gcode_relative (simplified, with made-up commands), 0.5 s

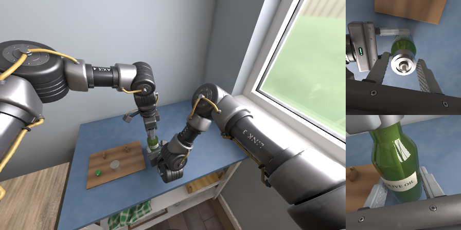R 545 41 40, 87 36 -34, 38 -92 0, 55. L 544 41 145, 0 0 -100, 98 19 0, 50. Camera 134 -10 607, 75 -9 -66, -12 -99 0

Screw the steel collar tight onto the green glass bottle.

T1 G91 G1 X0.0 Y0.0 Z0.0 A0.0 B0.0 C0.0 S45.4
T2 G91 G1 X-0.8 Y0.4 Z0.4 A0.1 B-0.2 C-17.1 S30.2
